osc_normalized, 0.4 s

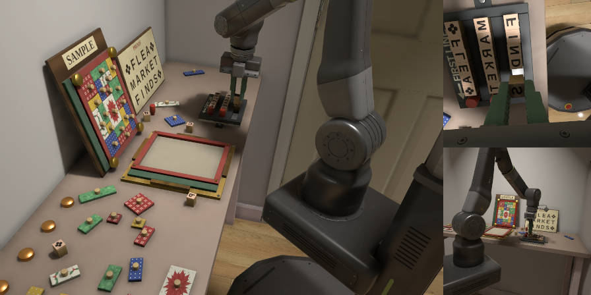R 442 -31 78, 0 0 -100, -82 -58 0, 16. Camera -216 677 575, 57 -58 -58, -67 -74 7

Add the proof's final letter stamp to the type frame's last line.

[-0.012, 0.011, -0.045, -0.004, -0.001, 0.023, 0.99]
